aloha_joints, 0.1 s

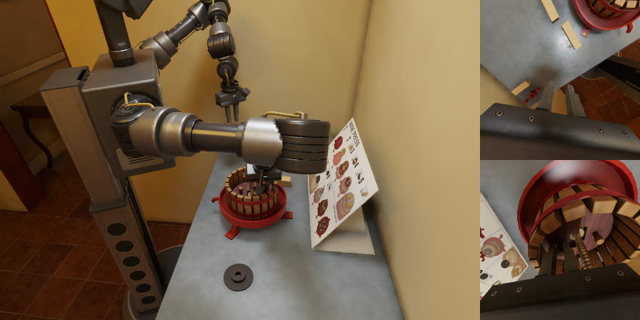R joints 97 41 -119 131 -46 -15 -84, 402 -171 137, 9 35 -93, -97 24 0, 15. L joints 121 17 -115 134 -59 11 -49, 379 131 258, 0 0 -100, -96 -29 0, 23. Torso joints 749. Base. Camera 164 -901 783, 18 80 -57, 96 -26 -7
[2.109, 0.291, -2.001, 2.334, -1.034, 0.197, -0.859, 0.21, 1.691, 0.708, -2.080, 2.295, -0.808, -0.266, -1.464, 0.13, 0.749, 0.000, 0.000, 0.000]

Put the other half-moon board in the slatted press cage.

[2.109, 0.291, -2.001, 2.335, -1.034, 0.196, -0.858, 0.21, 1.647, 0.708, -2.085, 2.271, -0.791, -0.292, -1.501, 0.00, 0.749, 0.000, 0.000, 0.000]
